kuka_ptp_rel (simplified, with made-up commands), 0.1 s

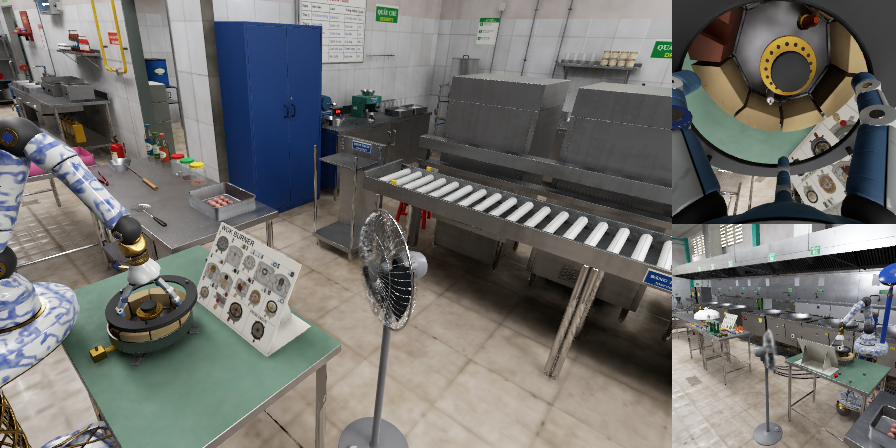R joints 14 20 -38 131 31 31 -59, 313 -261 145, 12 -4 -99, 95 -30 12, 142, tips 0 -95 135, 75 42 145, -74 42 146. Torso joints 592. Base. Camera -287 -1165 880, 81 40 -44, 45 -89 3

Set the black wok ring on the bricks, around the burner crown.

PTP_REL {A1 -0.80, A2 0.35, A3 0.96, A4 0.79, A5 0.79, A6 -1.28, A7 0.77}
